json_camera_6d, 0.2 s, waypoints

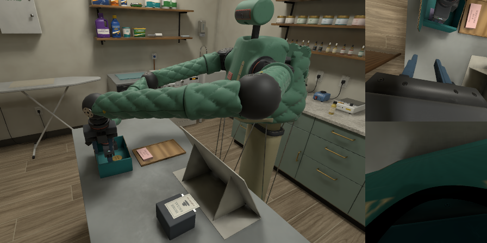R -375 213 1071, -2 90 44, -42 -41 81, 59. L -314 109 819, -13 77 63, 91 -16 38, 43. Base. Camera 715, 3 -90 -44
{"right": {"position": [-0.375, 0.213, 1.071], "rotation": [-0.907, 0.164, -0.387, -0.420, -0.408, 0.811], "gripper": 0.059}, "left": {"position": [-0.314, 0.109, 0.819], "rotation": [-0.396, -0.617, 0.679, 0.909, -0.162, 0.384], "gripper": 0.043}, "base": [0.000, 0.000, 0.000]}

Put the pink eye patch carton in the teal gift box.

{"right": {"position": [-0.373, 0.176, 1.054], "rotation": [-0.907, 0.165, -0.387, -0.420, -0.407, 0.811], "gripper": 0.059}, "left": {"position": [-0.313, 0.109, 0.819], "rotation": [-0.396, -0.618, 0.679, 0.909, -0.161, 0.384], "gripper": 0.043}, "base": [0.000, 0.000, 0.000]}
